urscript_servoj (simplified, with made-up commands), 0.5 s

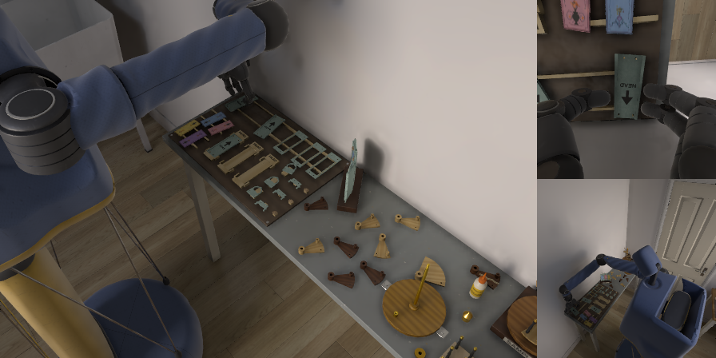R joints 88 -5 -114 75 -68 3 82, 745 221 840, 0 -2 -100, 2 100 -2, 46, tips 0 -35 158, 15 33 160, -15 33 160. Torso joints 797. Base. Camera 58 -1063 2033, 34 56 -75, 82 -57 -5
servoj([1.5343, -0.0857, -1.9838, 1.3135, -1.1782, 0.0545, 1.4392])
rq_move(179)
set_thumb([0.000, -0.035, 0.158])
set_index([0.015, 0.033, 0.160])
set_middle([-0.015, 0.033, 0.160])
set_torso([0.797])
set_base([0.000, 0.000, 0.0000])

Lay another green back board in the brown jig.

servoj([1.5250, -0.0889, -1.9892, 1.3019, -1.1684, 0.0440, 1.4327])
rq_move(178)
set_base([0.000, 0.000, 0.0004])
